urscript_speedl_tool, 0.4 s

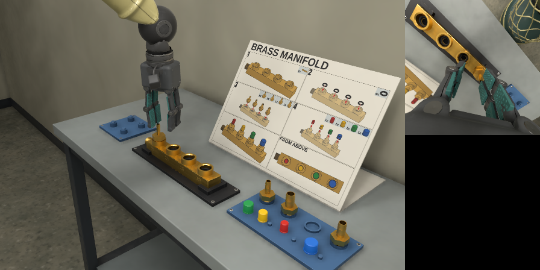R -95 424 932, 2 100 1, -92 1 39, 42. Camera 537, 0 45 89, 100 0 0

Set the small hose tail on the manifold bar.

speedl(in_tool([0.073, -0.210, 0.011, 0.01, 0.00, -1.79]), a=5)
rq_move(159)
